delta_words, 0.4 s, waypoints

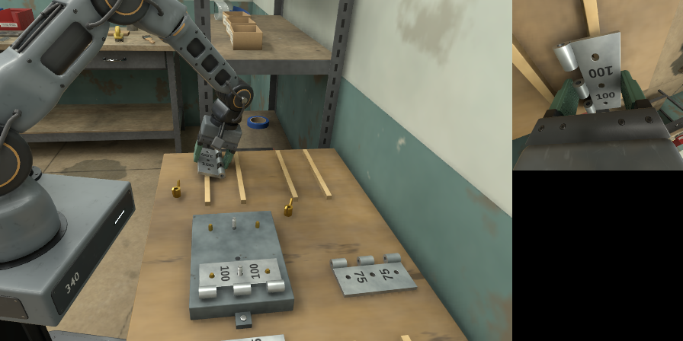R -101 443 783, -31 95 -3, -94 -31 -16, 68. Base. Camera 1319, 2 52 85, 100 -3 0

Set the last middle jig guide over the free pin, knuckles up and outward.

R up 25 near 1 tipaway 0 close 11 B500500500
